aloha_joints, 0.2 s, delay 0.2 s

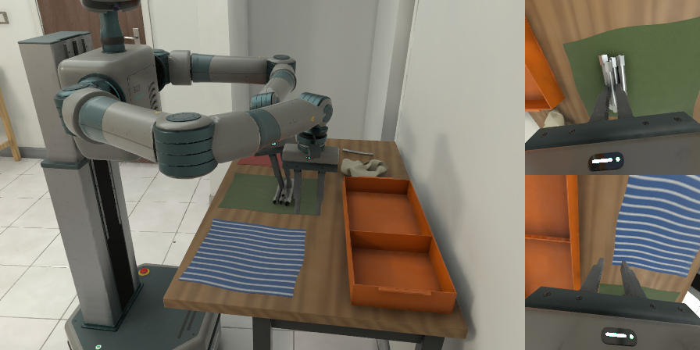R joints 96 41 -96 99 94 -87 -30, 625 -231 86, 0 0 -100, -100 4 0, 40. L joints 88 13 -94 110 -106 93 6, 550 -10 37, 23 8 -97, -97 3 -22, 15. Torso joints 632. Base. Camera 639 -1117 625, -13 88 -45, 99 14 -1
[1.538, 0.234, -1.637, 1.921, -1.848, 1.623, 0.099, 0.12, 1.677, 0.716, -1.675, 1.726, 1.644, -1.524, -0.527, 0.31, 0.632, 0.000, 0.000, 0.000]

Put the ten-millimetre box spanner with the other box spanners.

[1.537, 0.234, -1.653, 1.957, -1.901, 1.623, 0.139, 0.23, 1.677, 0.716, -1.675, 1.725, 1.644, -1.524, -0.528, 0.31, 0.632, 0.000, 0.000, 0.000]
